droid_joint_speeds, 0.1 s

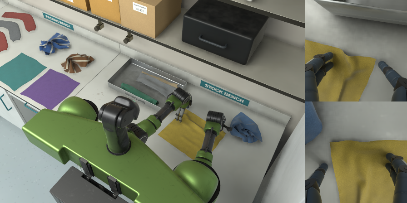R joints -13 27 72 -10 -60 -163, 687 -94 15, 0 1 -100, -100 3 0, 126, tips 0 -72 145, 12 71 146, -12 72 146. L joints -10 33 63 -10 -57 -165, 721 126 16, -1 1 -100, 100 5 -1, 98, tips 0 58 145, 12 -57 146, -12 -57 146. Torso joints 696. Base. Camera -278 -325 1437, 53 36 -77, 55 -84 -1

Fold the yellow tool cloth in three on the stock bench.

[0.02, 0.05, -0.10, 0.01, 0.05, -0.01, 0.01, 0.000, 0.000, 0.000, 0.000, 0.000, 0.000, 0.000, 0.000, 0.000, -0.01, 0.03, -0.02, 0.00, -0.01, 0.00, 0.36, 0.000, 0.000, 0.000, 0.000, 0.000, 0.000, 0.000, 0.000, 0.000, 0.000, 0.000, 0.000, 0.00]
